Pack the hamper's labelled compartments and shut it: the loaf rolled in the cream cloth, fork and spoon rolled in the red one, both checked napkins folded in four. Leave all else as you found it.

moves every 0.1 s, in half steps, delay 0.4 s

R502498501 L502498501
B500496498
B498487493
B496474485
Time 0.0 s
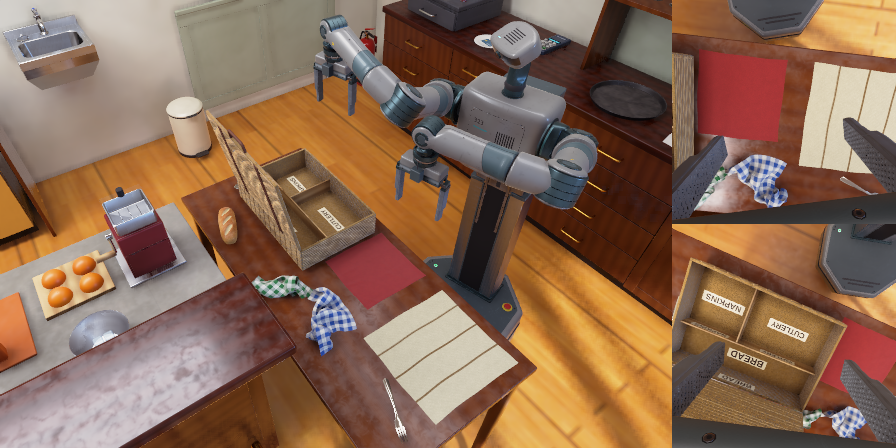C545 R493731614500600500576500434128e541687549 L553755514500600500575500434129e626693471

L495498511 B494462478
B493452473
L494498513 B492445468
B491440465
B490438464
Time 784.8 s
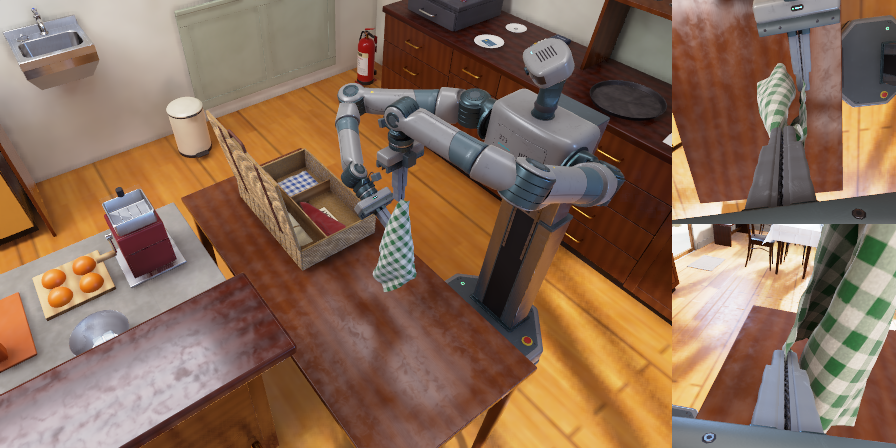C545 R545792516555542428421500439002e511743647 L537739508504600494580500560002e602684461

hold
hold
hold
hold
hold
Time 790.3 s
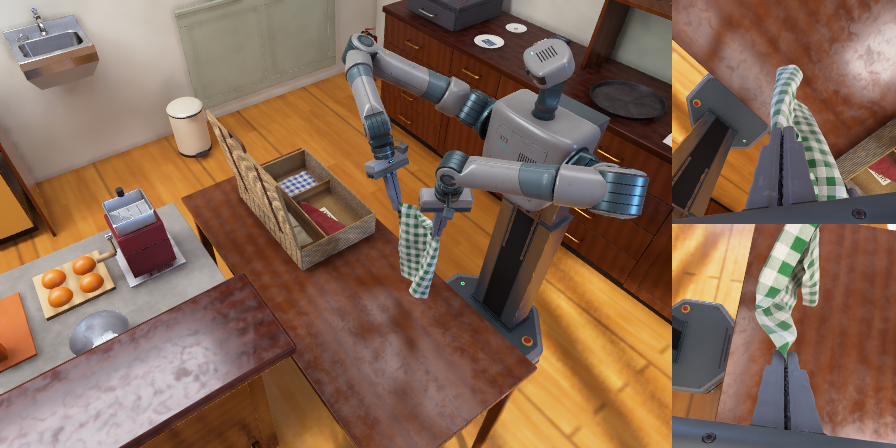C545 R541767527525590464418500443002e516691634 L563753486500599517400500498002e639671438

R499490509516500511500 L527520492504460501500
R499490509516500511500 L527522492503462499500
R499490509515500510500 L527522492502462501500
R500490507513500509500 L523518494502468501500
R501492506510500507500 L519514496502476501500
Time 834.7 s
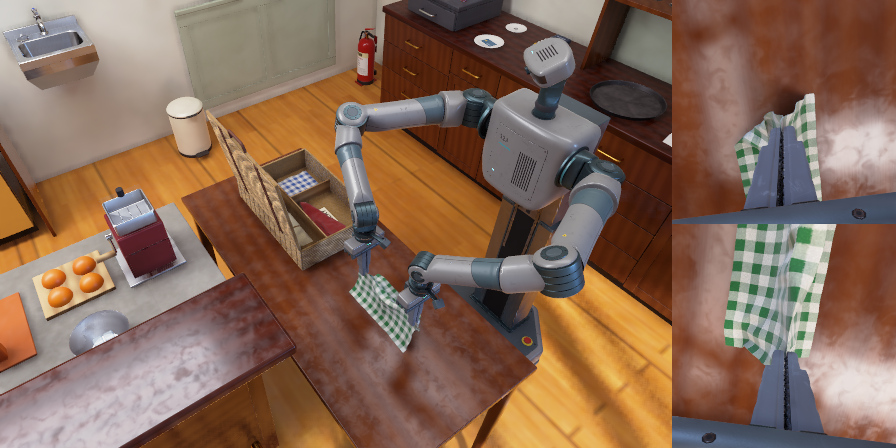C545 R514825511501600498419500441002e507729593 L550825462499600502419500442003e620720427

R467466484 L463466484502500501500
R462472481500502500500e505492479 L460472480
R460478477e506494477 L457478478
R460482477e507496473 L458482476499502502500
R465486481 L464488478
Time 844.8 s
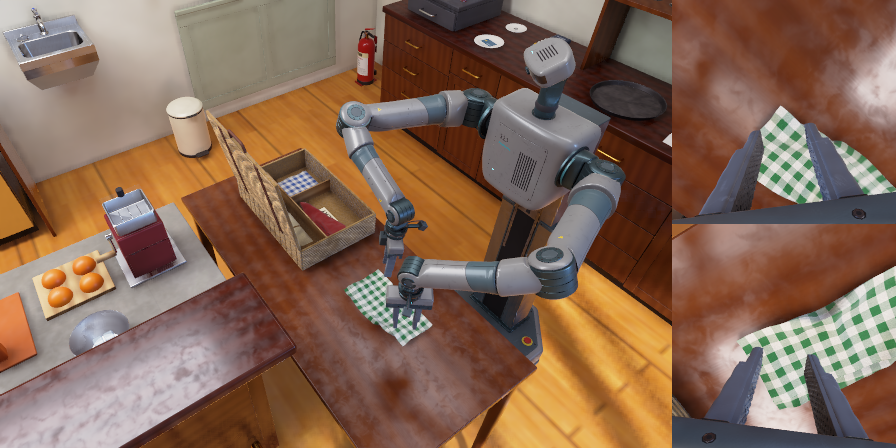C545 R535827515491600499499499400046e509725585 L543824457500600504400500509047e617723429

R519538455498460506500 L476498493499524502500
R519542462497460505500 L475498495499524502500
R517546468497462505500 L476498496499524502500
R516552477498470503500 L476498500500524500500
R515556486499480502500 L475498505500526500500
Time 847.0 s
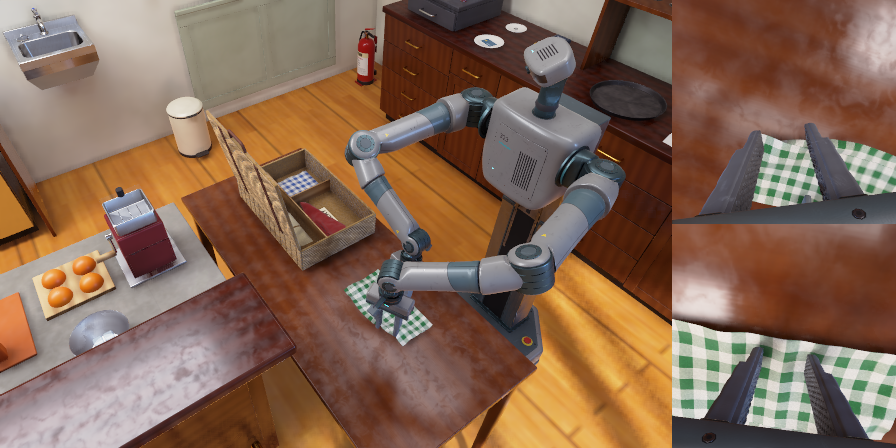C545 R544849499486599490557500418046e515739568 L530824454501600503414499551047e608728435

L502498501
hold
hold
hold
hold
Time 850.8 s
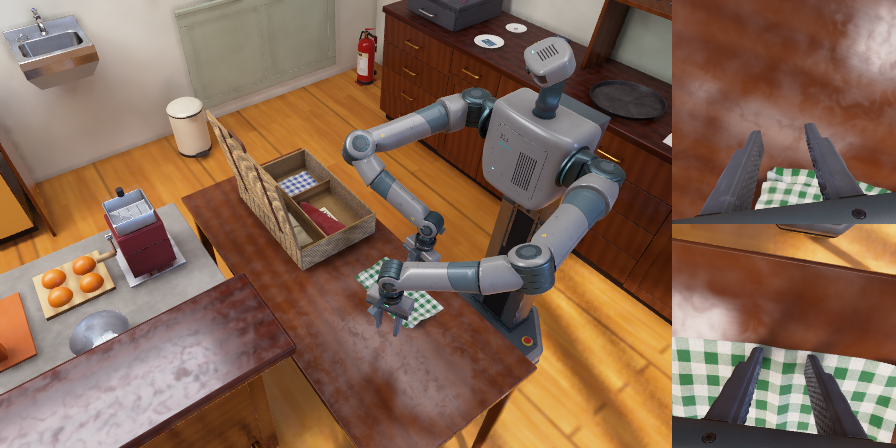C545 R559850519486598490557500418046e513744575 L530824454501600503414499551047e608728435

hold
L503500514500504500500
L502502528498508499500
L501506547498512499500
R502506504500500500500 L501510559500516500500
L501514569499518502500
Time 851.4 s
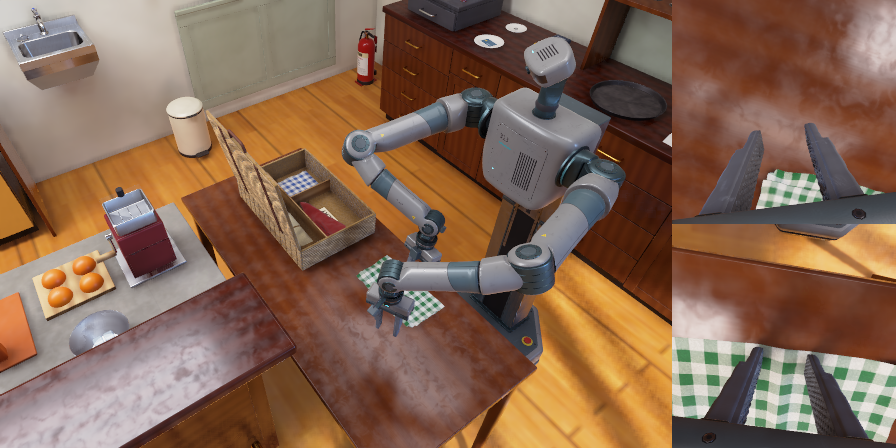C545 R559850520486598490557500418046e513744576 L530824454501600503414499551047e608728435

L503518570499520502500
L503518570499520502500
L502520567500520500500
L502520567500520500500
L502522567499518502500
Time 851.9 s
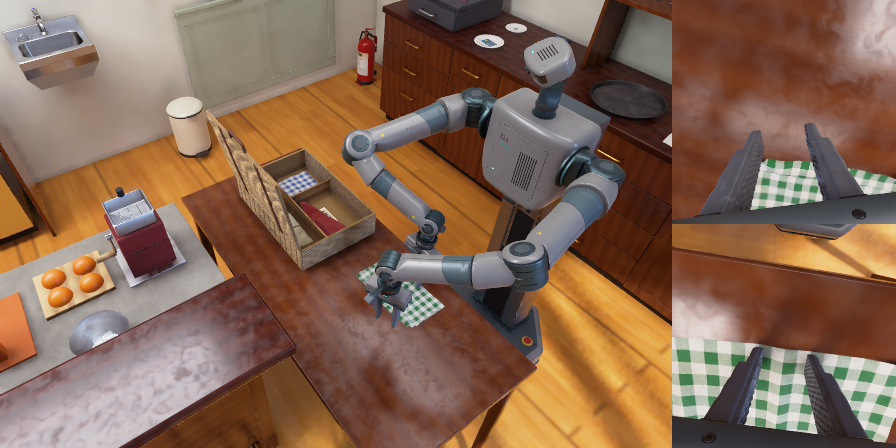C545 R559850520486598490557500418046e512744576 L530826465501600502420500559047e606729438

L504524568499518502500
L505526567499516502500
L503526566499514502500
L503526566499514502500
L505530564499514502500
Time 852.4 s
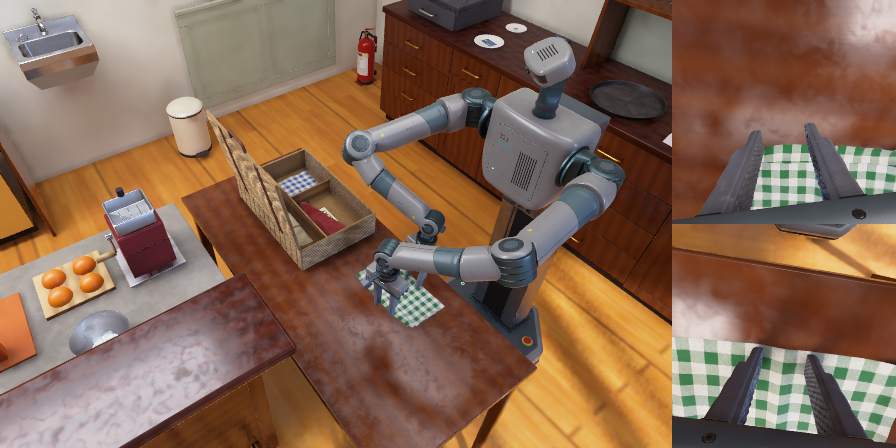C545 R559850520486598490557500418046e513744576 L530831479501600501429500570047e601731443

L505536559499514502500
L506544551500514500500e478526531
L506550541500512500500
L505546528500510500500
L505538518
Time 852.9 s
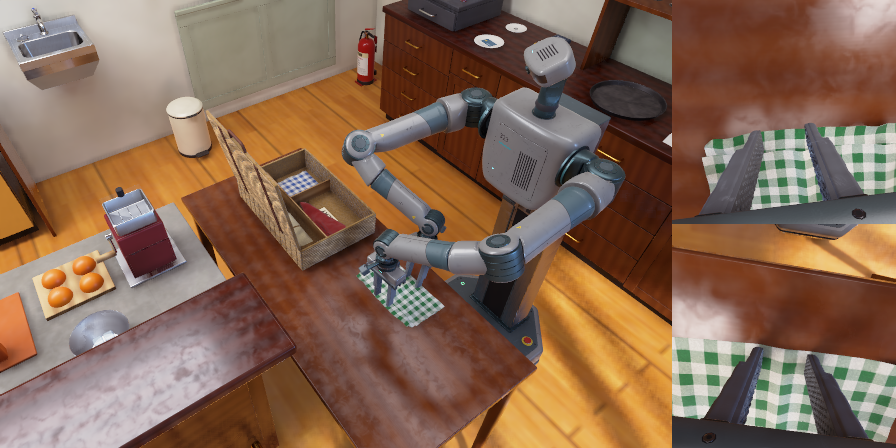C545 R559850520486598490557500418046e513744576 L531837493500600500437500578047e596734449

L504522508
hold
hold
hold
L502504501
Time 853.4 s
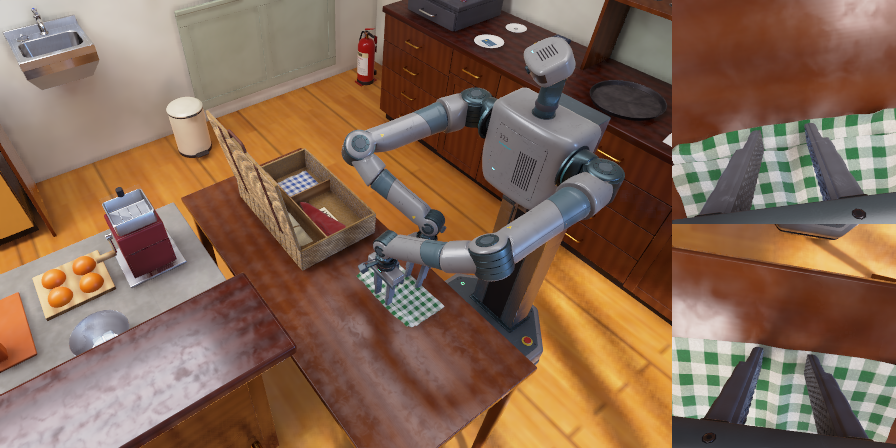C545 R559850520486598490557500418046e513744576 L532847500500600500443500582047e592740454

L502508501
L502512501
L503512502
hold
hold
hold
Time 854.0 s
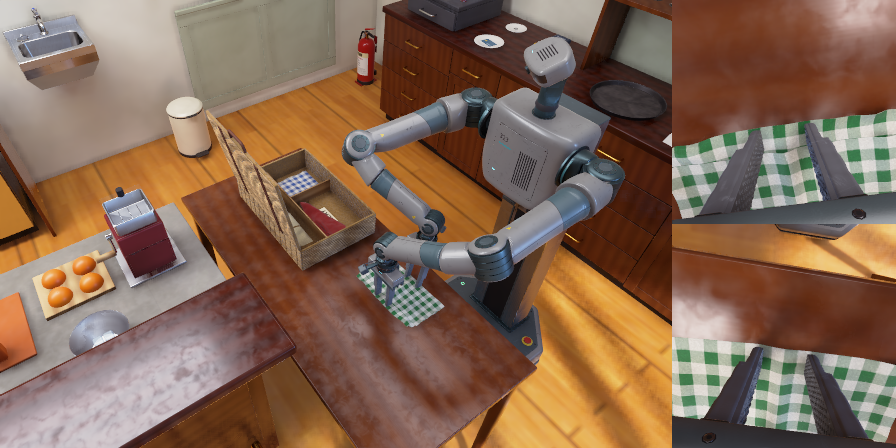C545 R559850520486598490557500418046e513744576 L532849500500600500443500582047e592741455

hold
L502500501
L502502501
L502504501
R502504504 L502504501
L502506501
L502506501
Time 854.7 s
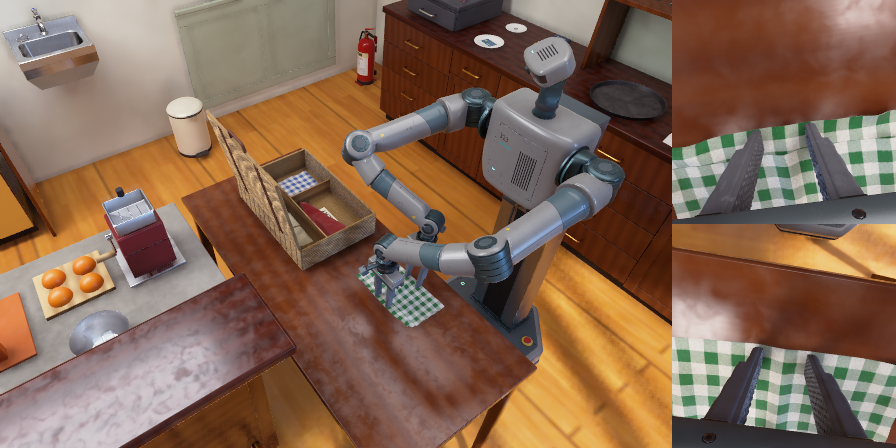C545 R559850520486598490557500418046e513744576 L532850500500600500443500582047e592742455

hold
R501506503
R501506503500500500494 L503504499500500500494
hold
R501504503
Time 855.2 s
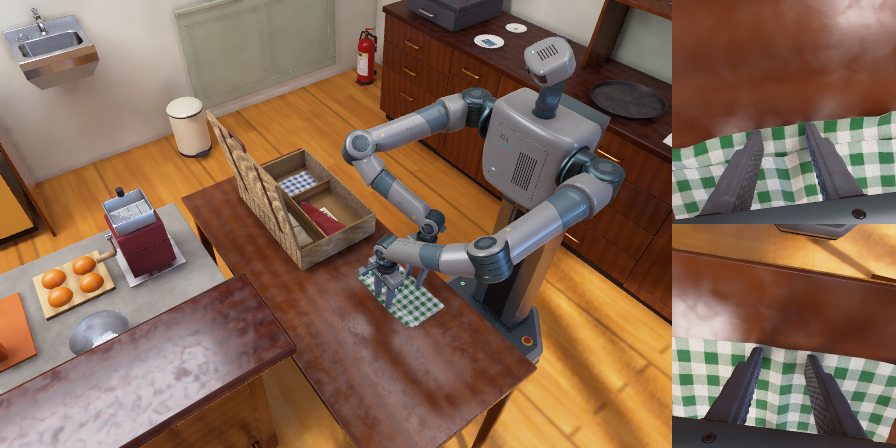C545 R560850520486598490557500418046e512744576 L532851500500600500443500582047e592743455

hold
hold
hold
hold
hold
hold
hold
hold
hold
hold
hold
hold
R502506501
hold
R502504501
hold
hold
hold
hold
hold
hold
hold
hold
hold
hold
hold
hold
hold
hold
R502506501
hold
R502504501
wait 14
R502506501
R502504501500500500493 L503504499500500500493
hold
hold
hold
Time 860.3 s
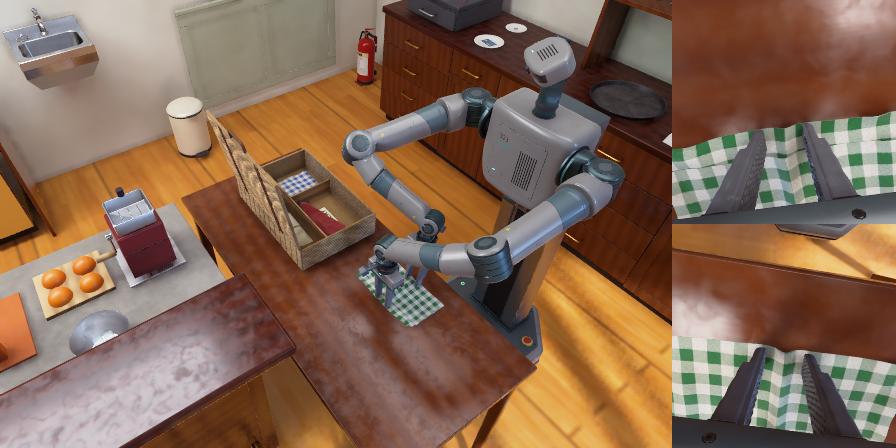C545 R559850520486598490557500418040e512744576 L532851500500600500443500582041e592743455

hold
hold
R502506501
hold
R502504501
hold
hold
hold
hold
hold
hold
hold
hold
hold
hold
hold
hold
hold
hold
R502506501
hold
R502504501
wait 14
R502506501
hold
R502504501
hold
hold
hold
hold
hold
hold
hold
R502504501500500500493 L503504499500500500493
hold
hold
R502506501500500500497
R502504501
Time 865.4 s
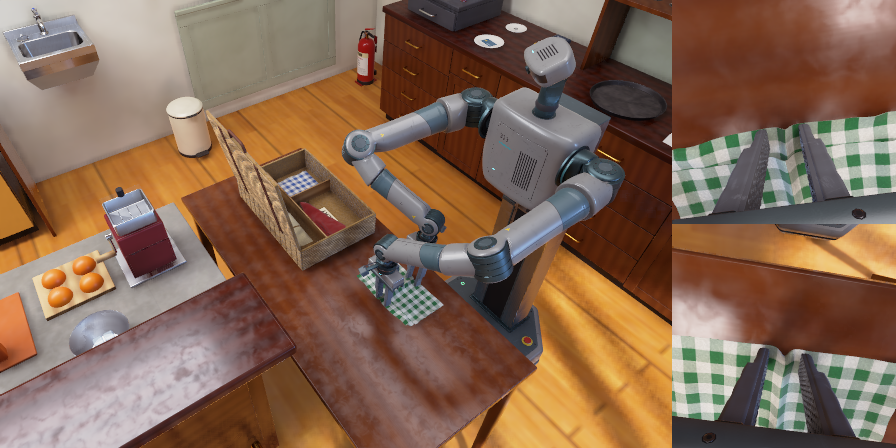C545 R559850520486598490557500418034e512744576 L532851500500600500443500582034e592743455

hold
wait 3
R502504501500500500503
hold
hold
R502506501502500501497
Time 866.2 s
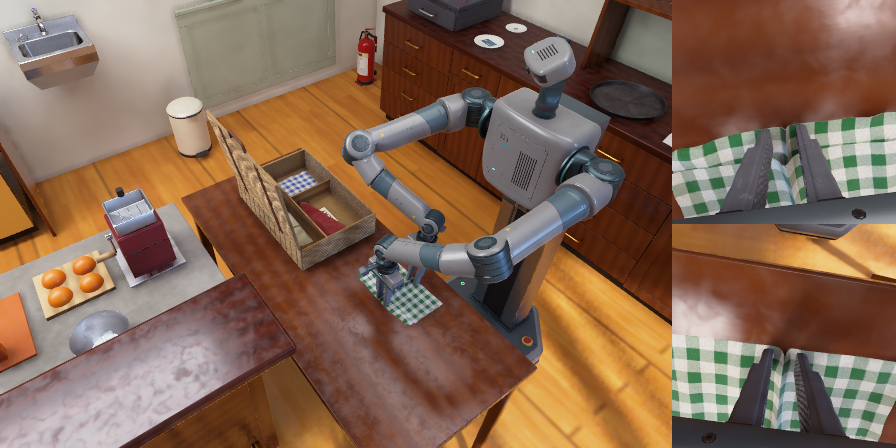C545 R559850520486598490557500418024e512745576 L532851500500600500443500582027e592743455

hold
R502504501
hold
hold
hold
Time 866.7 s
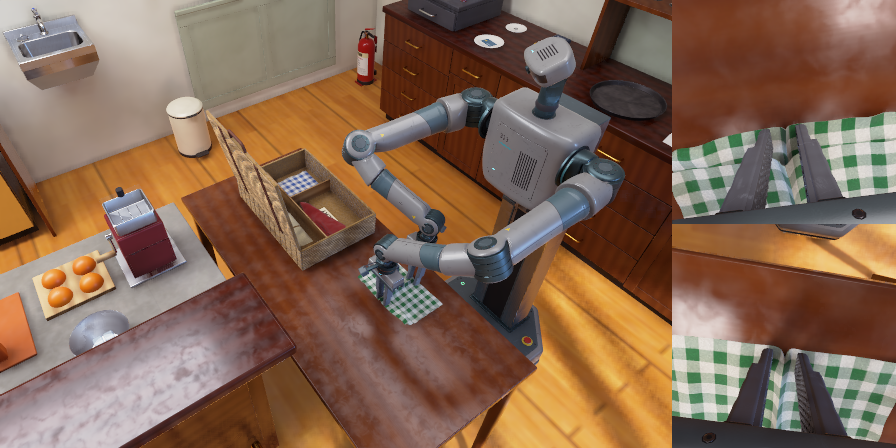C545 R559850520485598490557500418024e512745576 L532851500500600500443500582027e592743455

hold
R501504503500500500503
hold
hold
R502504501500500500497
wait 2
R502506501
hold
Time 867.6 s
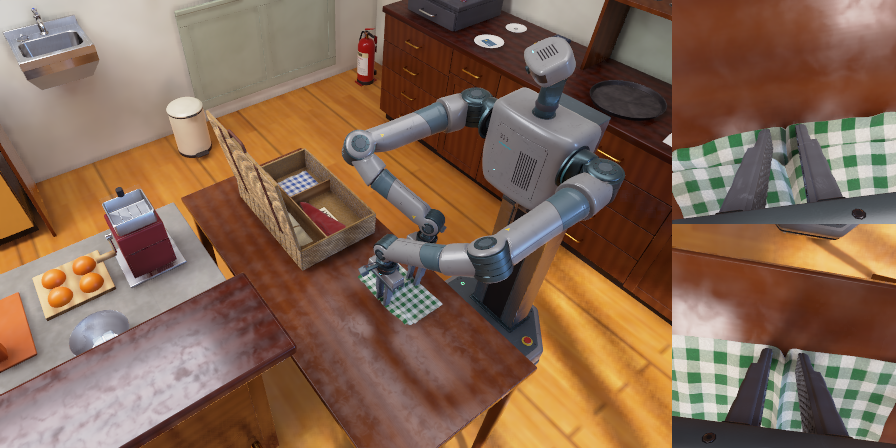C545 R559850520486598490557500418027e512745576 L532851500500600500443500582027e592743455

R502504501
hold
R502504501500500500503
hold
hold
hold
R502504501500500500503
R502506501500500500503
R502504501500500500497
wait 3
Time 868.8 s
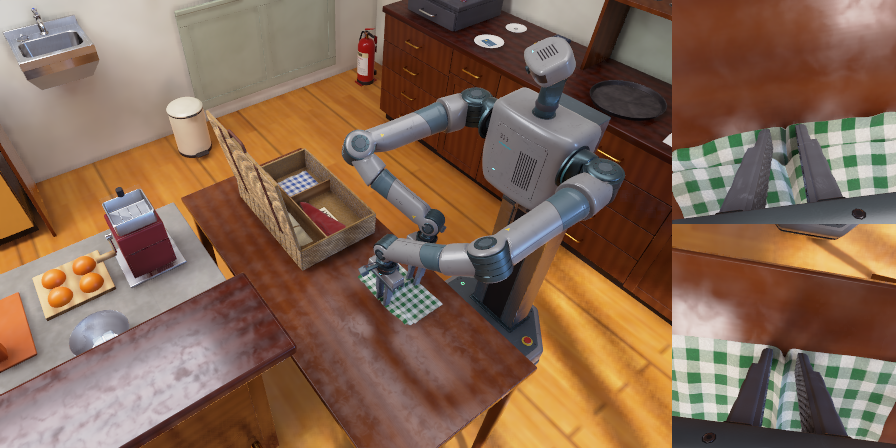C545 R559850520486598489557500418027e512745576 L532851500500600500443500582027e592743455

hold
hold
R502506501502500501503
hold
R502504501500500500497
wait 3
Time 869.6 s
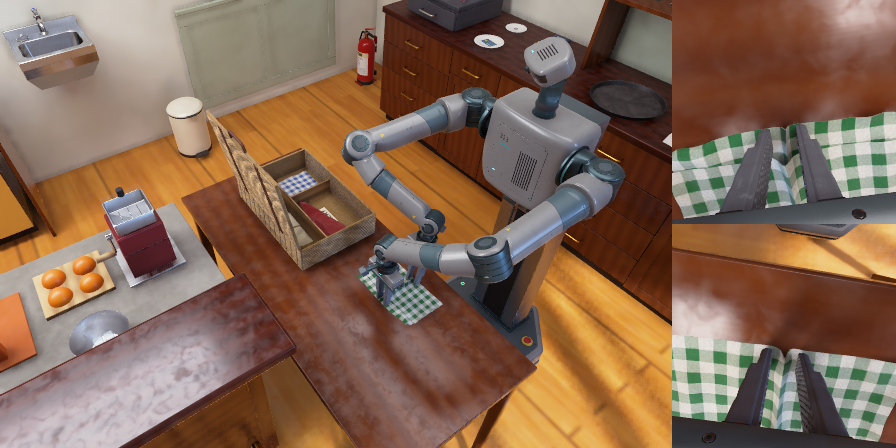C545 R559850520485598490557500418027e512745576 L532851500500600500443500582027e592743455

hold
hold
R502504501501500498503
R502504501501500498495 L503504499500500500493
hold
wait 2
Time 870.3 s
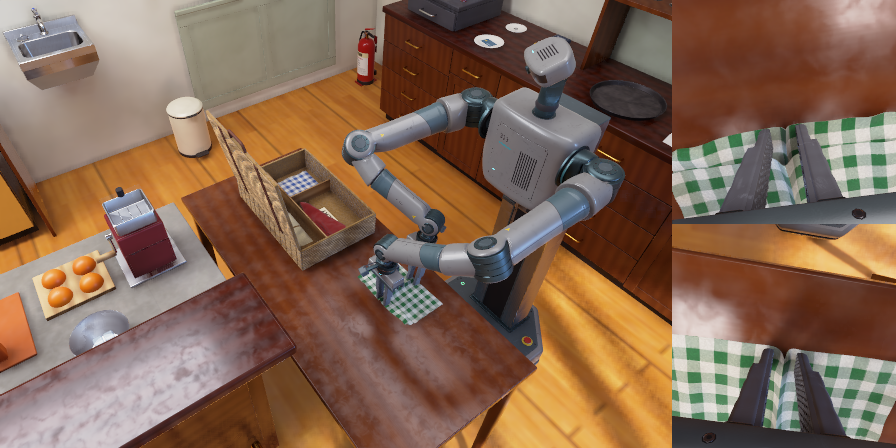C545 R559850520486598489557500418024e512745576 L532851500500600500443500582027e592743455

hold
L503504499500500500497
hold
hold
hold
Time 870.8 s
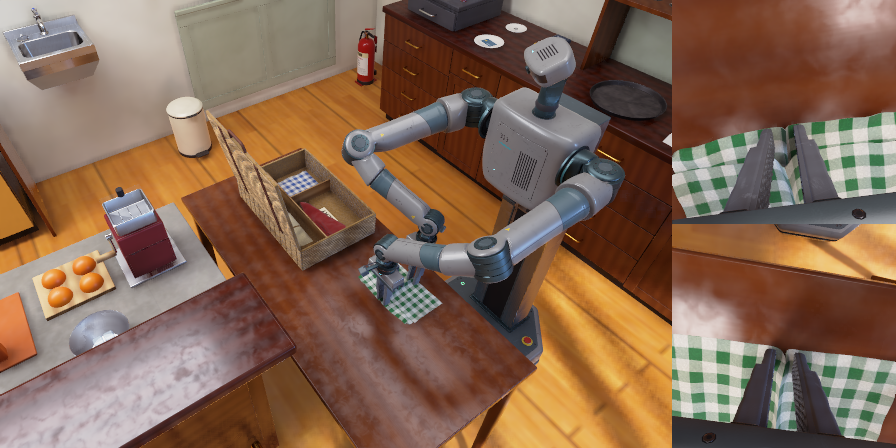C545 R559850520486599490557500418019e512745576 L532851500500600500443500582020e592743455

R502506501
R502504501
L503504499500500500503
hold
L503504499500500500497
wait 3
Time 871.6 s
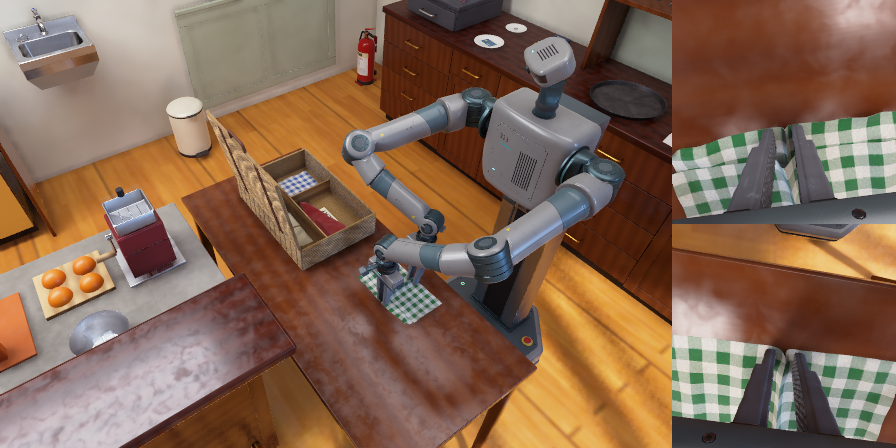C545 R559850520486599490557500418019e512745576 L532851500500600500443500582020e592743455

hold
hold
L501504498500500500503
R502506501
hold
R502504501 L503504499500500500497
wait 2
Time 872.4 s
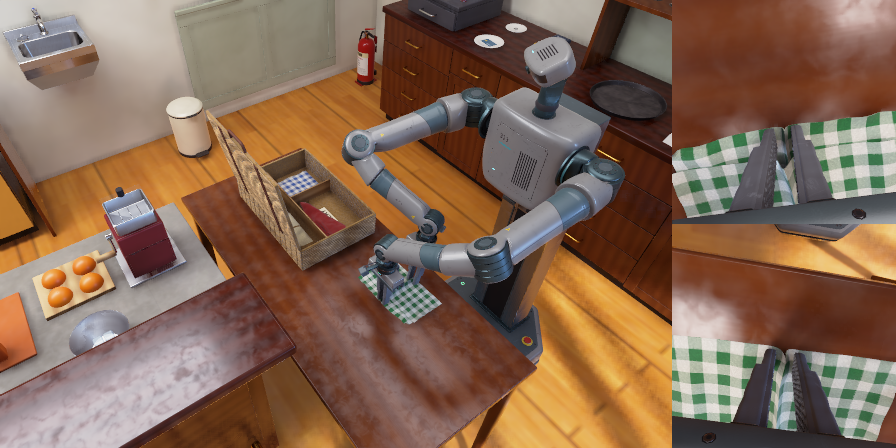C545 R559850520486599490557500418019e512745576 L532851500500600500443500582020e592743455

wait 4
L503504499500500500503
hold
hold
L503504499500500500497
hold
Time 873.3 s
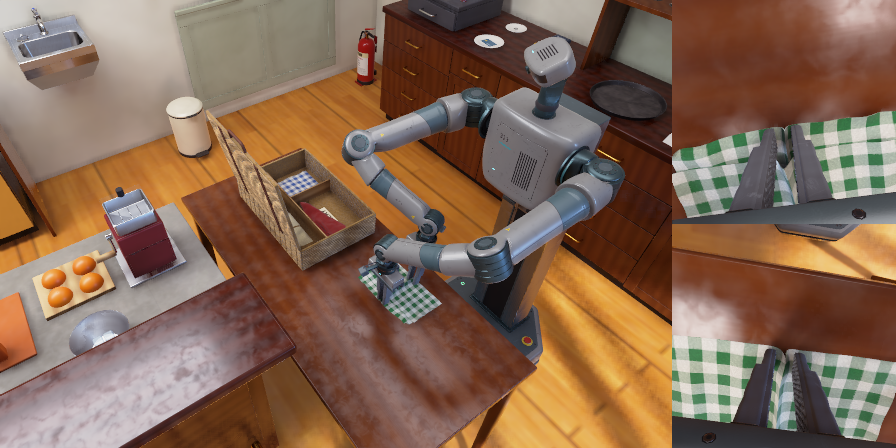C545 R559850520486599490557500418019e512745576 L532851500500600500443500582017e592743455

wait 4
L503504499500500500503
R502506501
hold
R502504501 L503504499500500500497
hold
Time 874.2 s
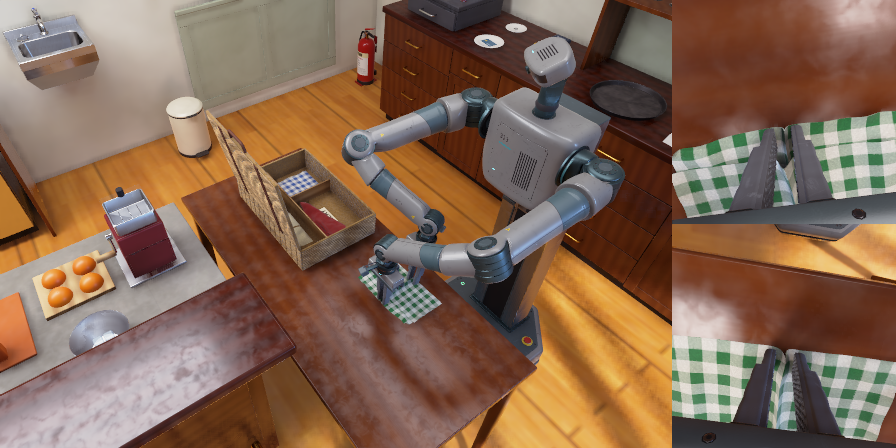C545 R559850520486599490557500418019e512745576 L532851500500600500443500582017e592743455

hold
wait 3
L501504498500500500503
hold
hold
R502504501502500501494 L503504499500500500493
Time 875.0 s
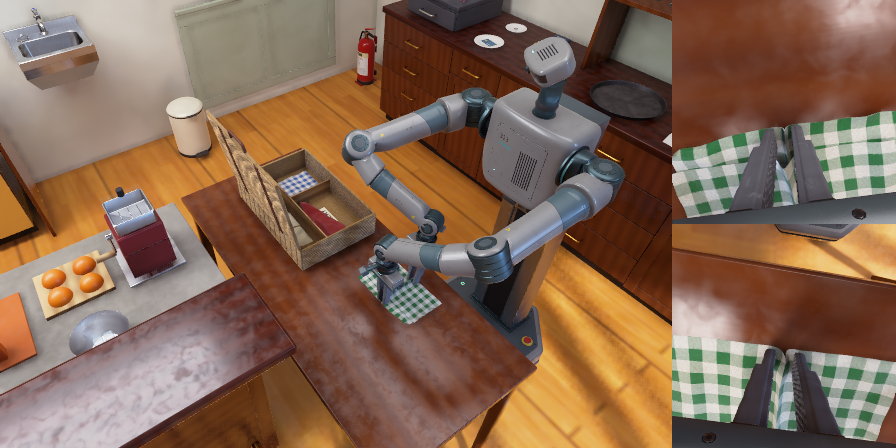C545 R559850520486599490557500418019e512745576 L532851500500600500443500582017e592743455

hold
R502506501500500500497
L502504501499500502497
R502504501500502500495 L502504501499500502493
R502504501500502500495 L502504501500500500495
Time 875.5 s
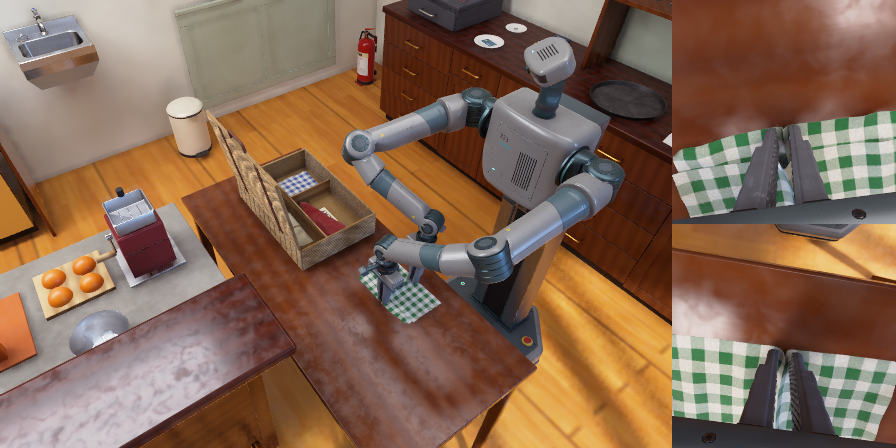C545 R559850520486599490557500418014e512745576 L532851500500600500443500582014e592743455

hold
R502504501500500500500
hold
hold
hold
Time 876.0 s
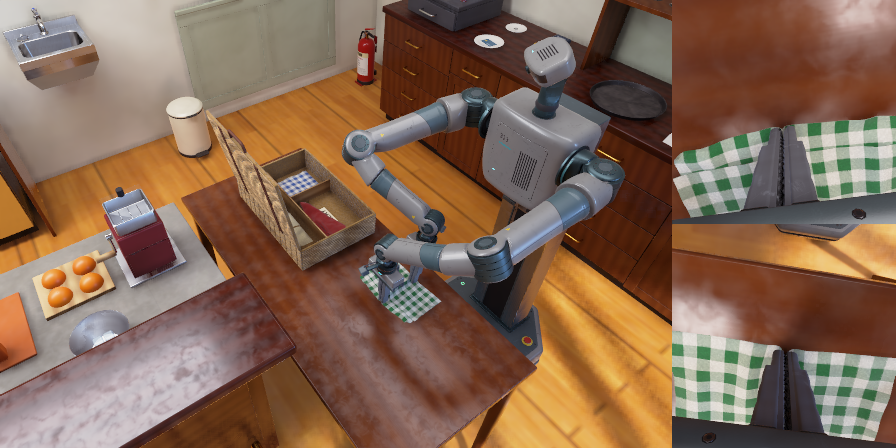C545 R559850520486599490557500418003e512745576 L532851501500600500443500582003e592743455

hold
hold
hold
hold
hold
hold
hold
hold
hold
hold
hold
hold
hold
hold
R502506501
hold
R502504501
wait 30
R502500501500500500497 L503498499500500500497
R503492499 L503492499500498500500
R503484499500498500500 L501482498
R503474499500498500504 L502472501500498500504
R503468499 L503466502500498500500
R503466502500498500500 L503466502
R502466501 L502466501
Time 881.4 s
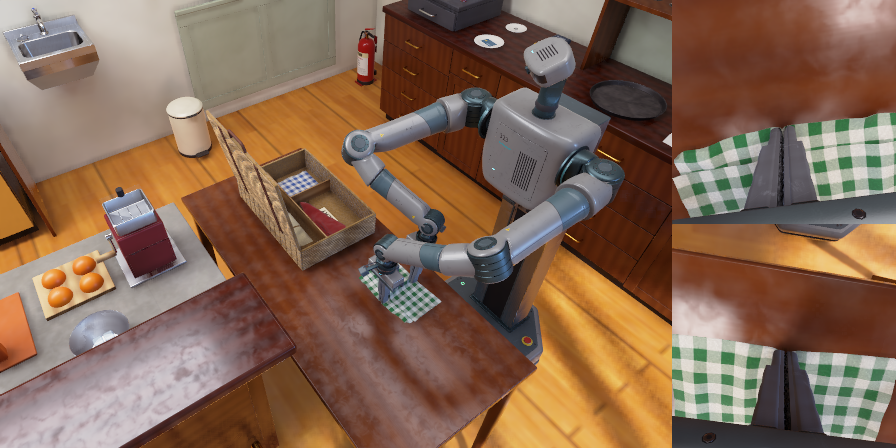C545 R559850520486599490557500418002e512745576 L532850500500600500443500582003e592743455

R502468501 L500468500
R502468501 L501468503
R502468501 L501468503
R502468501e500474500 L501466503
R501468503500502500500e498472503 L501466503
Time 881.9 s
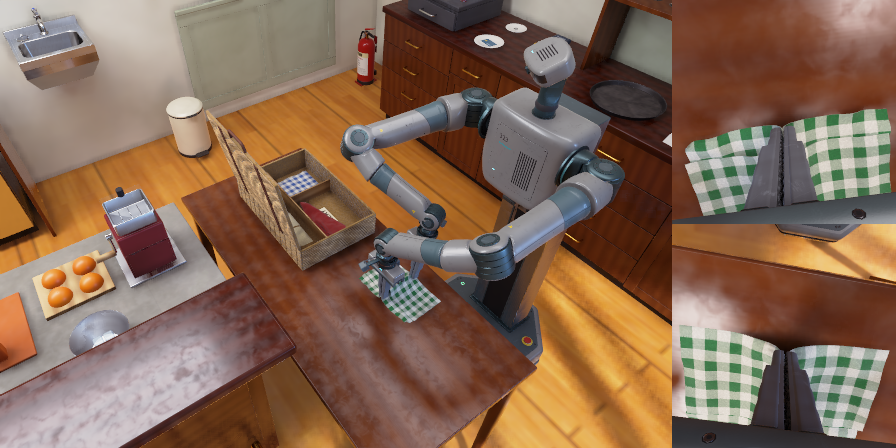C545 R559843520486599490558500419002e512740577 L532844501500600500442500582003e592739454

R501472503 L502472501
R501480503 L502480501500502500500
hold
R502494501
hold
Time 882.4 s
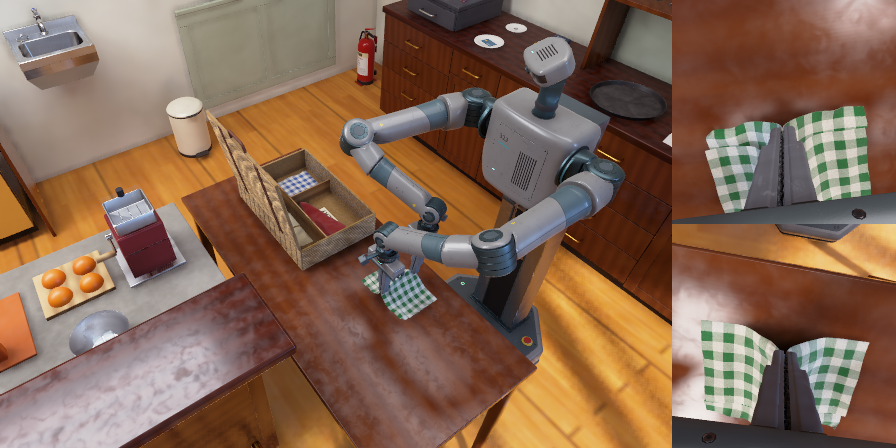C545 R559837521486599490558500418002e511735578 L531837501500600500442500582003e592734453

hold
hold
hold
R504500498
hold
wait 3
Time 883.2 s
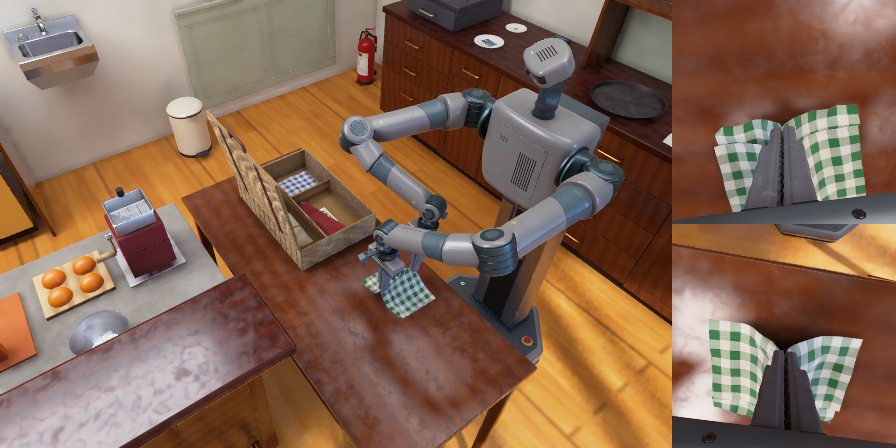C545 R559835521486599490558500418002e511733578 L531835501500600500443500582003e593733453

R502488501 L503488502
R501476503 L503476502
R501462503 L501462503
R501454506 L502454504
R500448507503500499500 L501450506
R499446509 L498446506
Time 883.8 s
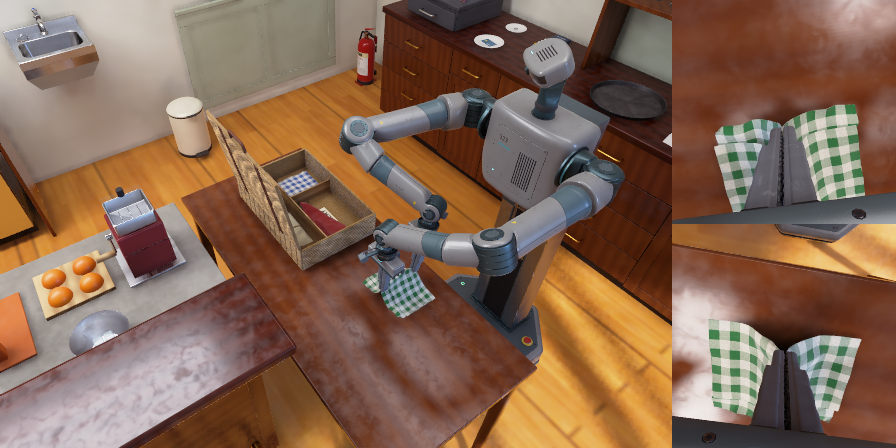C545 R559834521486599490558500418002e511733578 L531835501500600500443500582003e593733453

R497444508e500454514 L496446509
R498446511e496452519 L496446512501500498500
R496446512501500498500 L496446512
R495446514 L496446512
R493448514501502498500 L494448515
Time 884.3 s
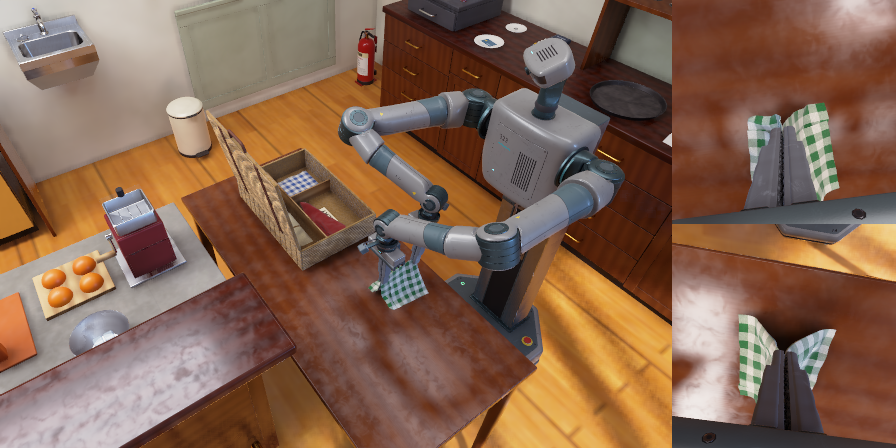C545 R559824522487599491558500418002e510726580 L531825502500600500443500582003e593727453

R493448517501502498500 L491448516
R492450519 L491450520
R491450520503500499500 L490452522
R487452523503500499500 L487452525
R487452525 L487452525
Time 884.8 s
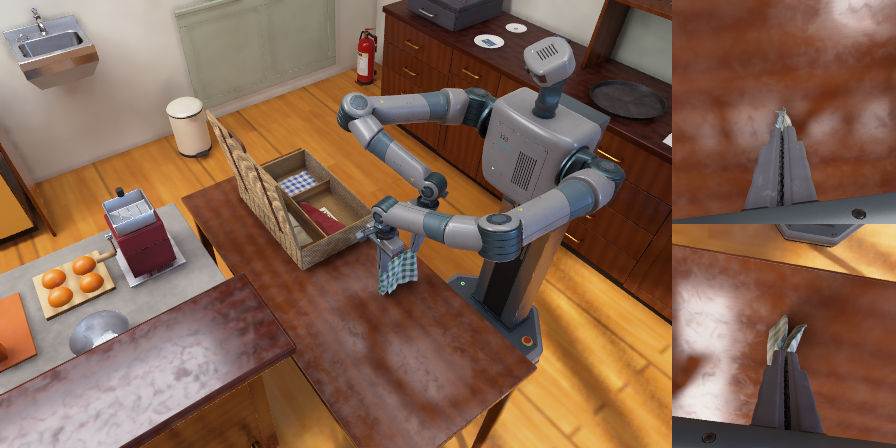C545 R557813524488599491557500418002e510716585 L529814505501600501443500582003e593721454

R487454525501500498500 L487452525
R487454525501500498500 L487452525501502498500
R487454525e501468547 L487452525
R487452525501500498500e504466547 L489454524
R489452524 L487452525
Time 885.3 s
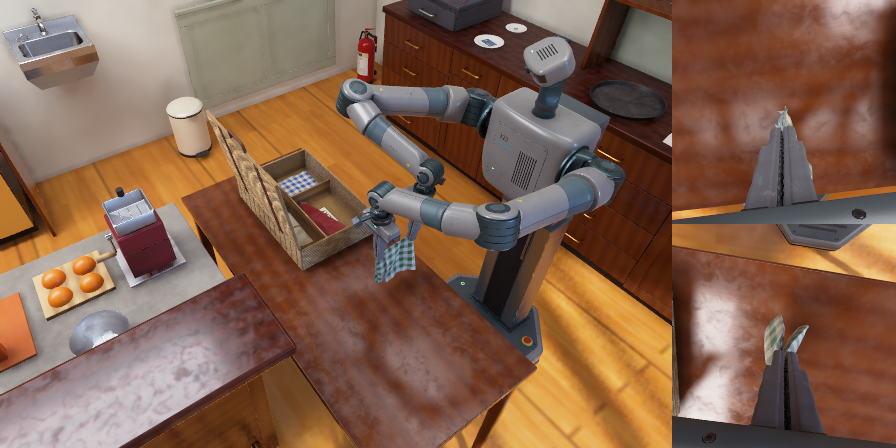C545 R554803529488599492557500418002e509709593 L526804510501600501443500582003e591716458

R489452524 L487452525
R489454524 L486452524
R487452523503500499500 L487454525
R486454524 L487454525
R486454524 L487454523
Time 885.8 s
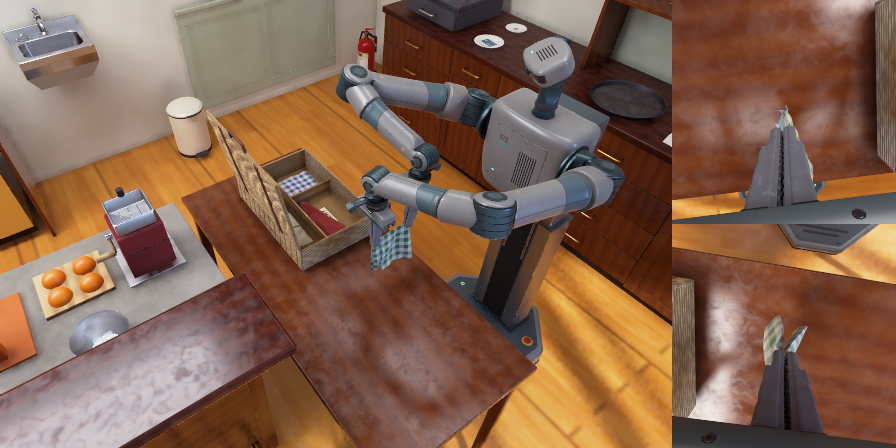C545 R551793535490599493557500418002e510702603 L523794515502600501444500583003e589711463

R490462522 L489462519
R494470515 L493470517
hold
R501492503 L501490503
hold
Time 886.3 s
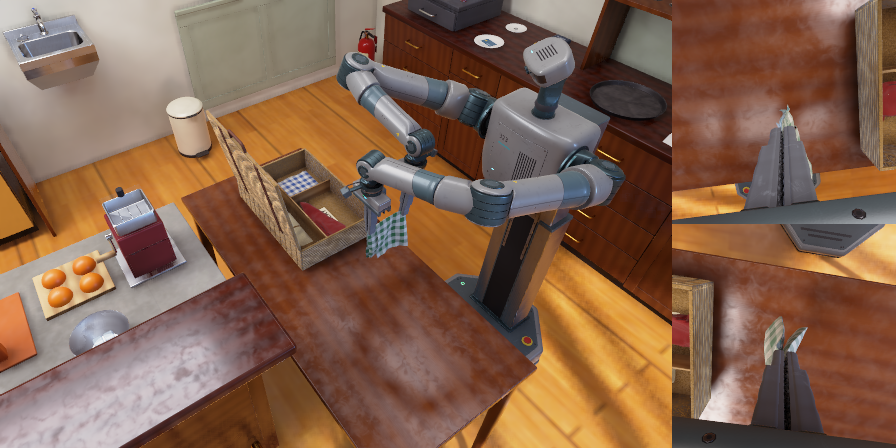C545 R547783540490599494557500418002e511697613 L519784520502600501444500583003e587707469

hold
hold
hold
hold
hold
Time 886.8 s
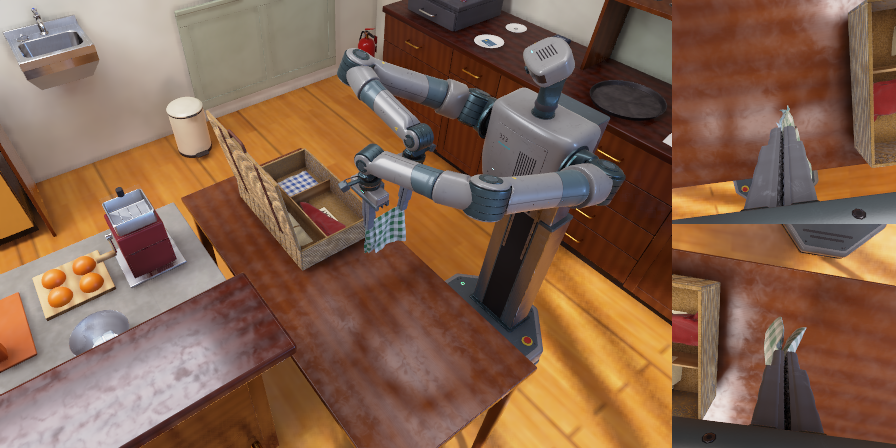C545 R546781541490599494557501418002e511695616 L518782522502600501444500583003e586705472

hold
hold
B500498500
B500494500
B500488500
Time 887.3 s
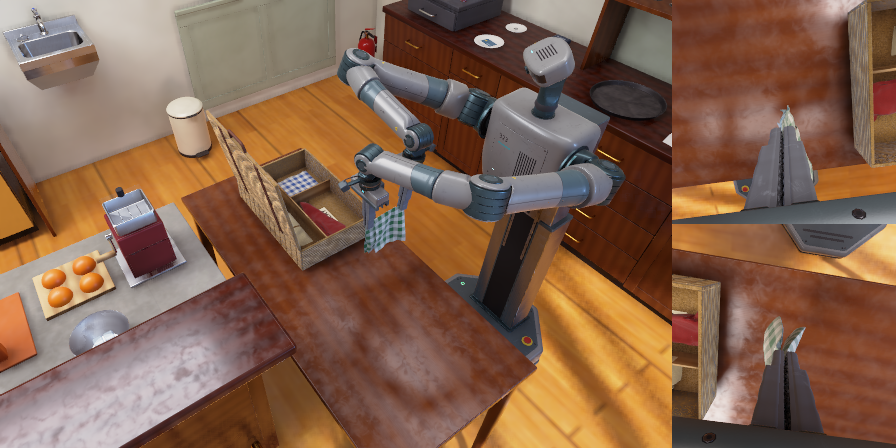C545 R546781542490599494557501418002e511695617 L518782522502600501444500583003e586705472

R502498504498500499500 B500480500
B500473500
B500467500
B500462500
B500457500
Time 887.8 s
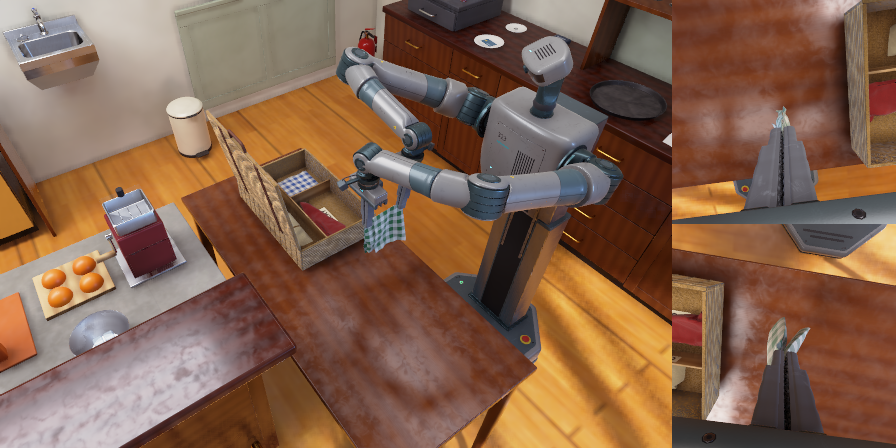C545 R545781544490599494557501418002e510695619 L517781524502600501444500583003e584705474

B500452500
B500447500
B500444500
B500440499
B499437499
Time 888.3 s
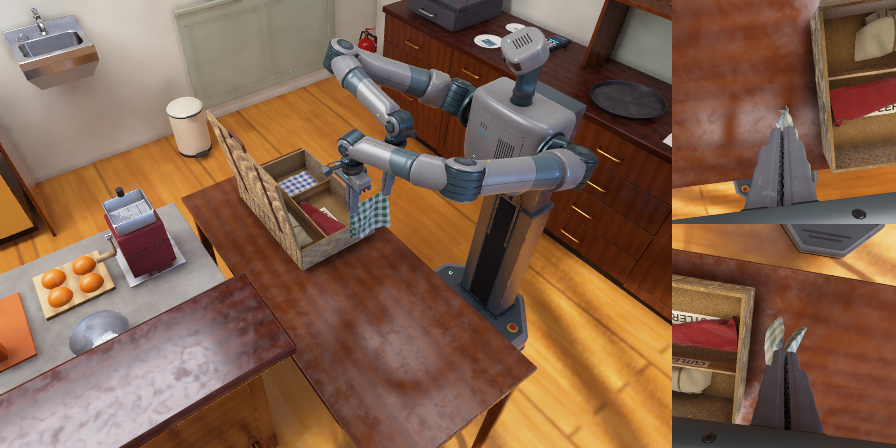C545 R533781561490599493557500418002e499695635 L505782542502600501444500583003e574705489

B499435500
B500435500
B500434500
B500434500
B500434500
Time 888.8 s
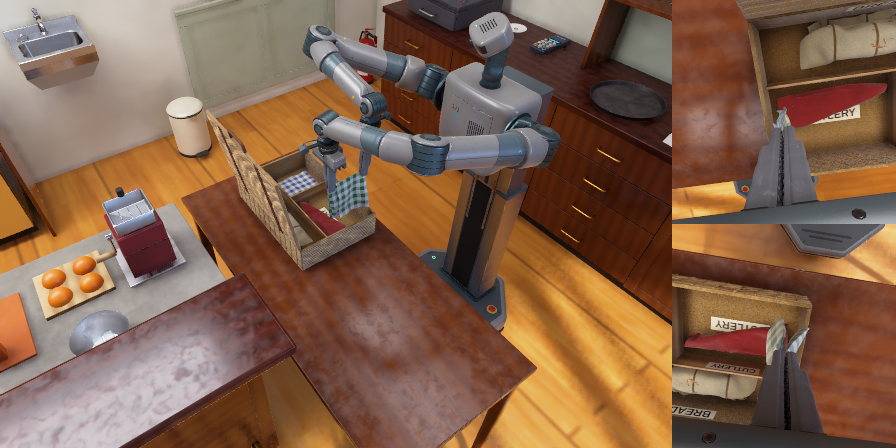C545 R514781588490599493557500418002e482695661 L486782569502600501444500583003e556705515

B500435499
B500437500
B500441500
B500444500
B500448499
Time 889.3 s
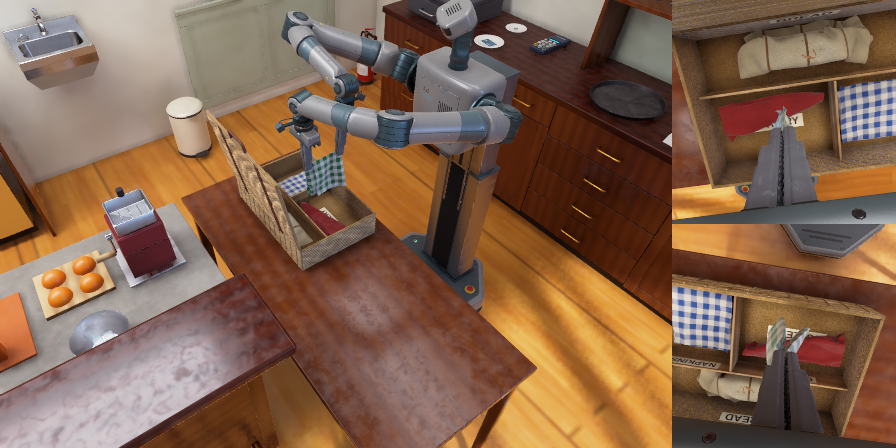C545 R494781618490599493557500418002e461695691 L466782599502600501444500583003e535705545

B500453500
B500458500
R504498498 B500463500
B500468500
B500474500
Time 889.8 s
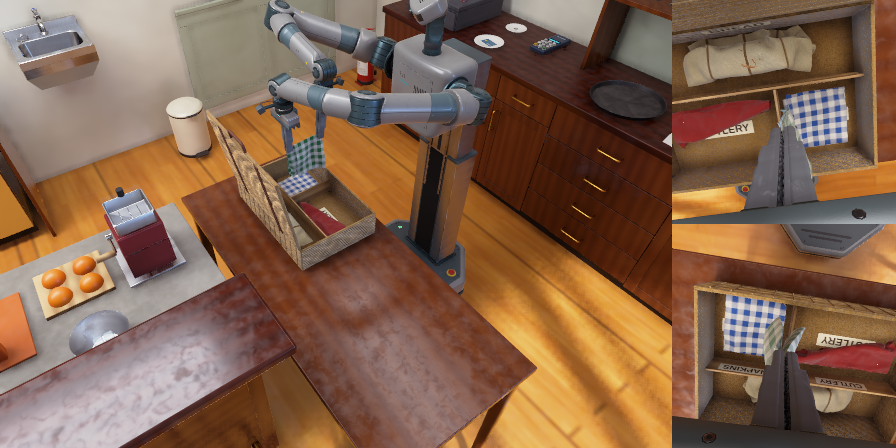C545 R476781644490599493557500418002e443695717 L448782625502600501444500583003e517705571

B500481500
B500488500
hold
hold
hold
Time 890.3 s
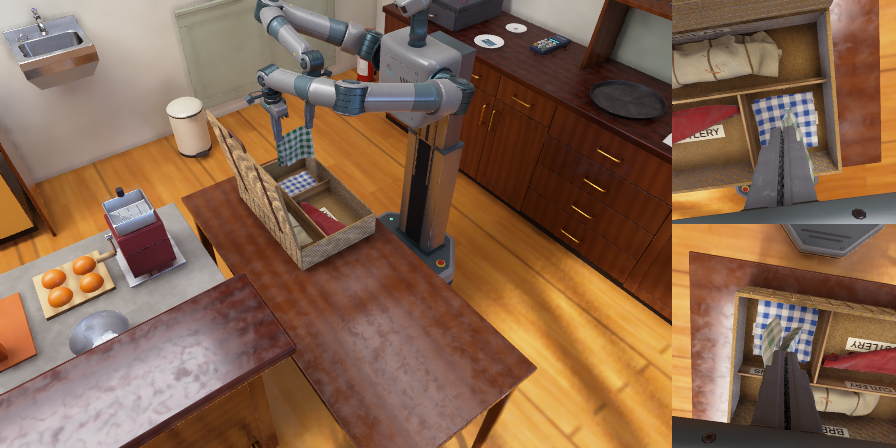C545 R466781659491599493557500418002e432695733 L438782639502600501444500583003e506705587

hold
hold
hold
hold
hold
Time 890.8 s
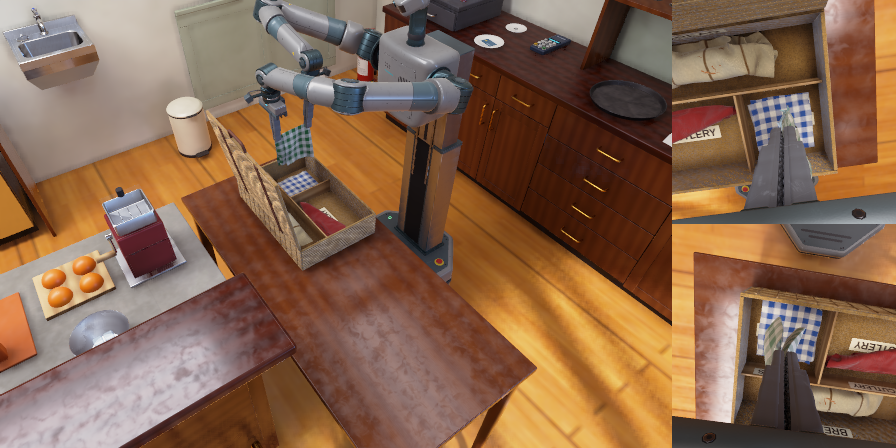C545 R465780659490599493557500418002e430695735 L437781640502600501444500583003e505705590

hold
hold
hold
L503498502
hold
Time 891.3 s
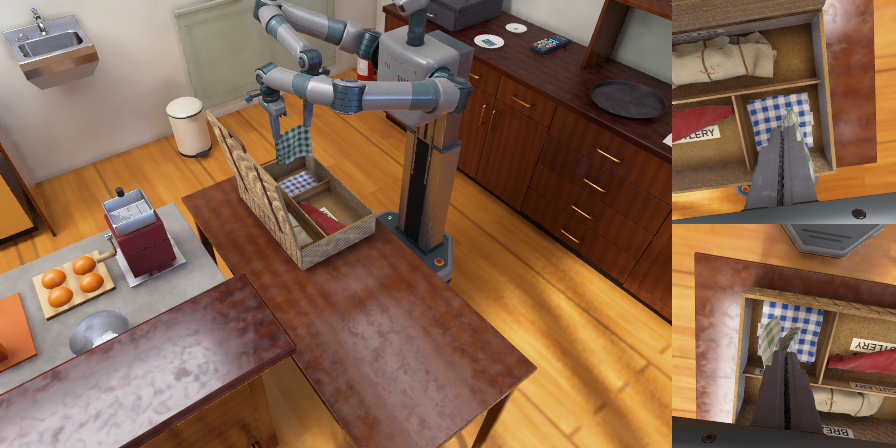C545 R465781660490599493557500418002e430695736 L437782641502600501444500583003e504705590

hold
hold
hold
R503498499
hold
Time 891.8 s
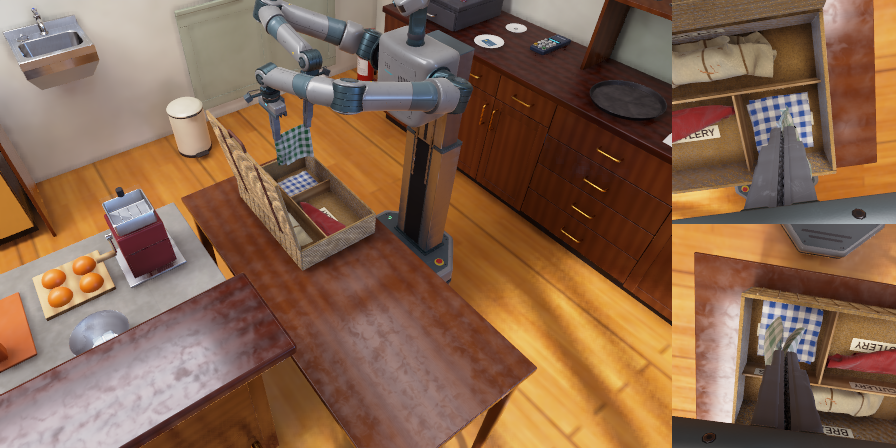C545 R465781660490599493557500418002e430695736 L437782641502600501444500583003e504705590

hold
hold
hold
hold
hold
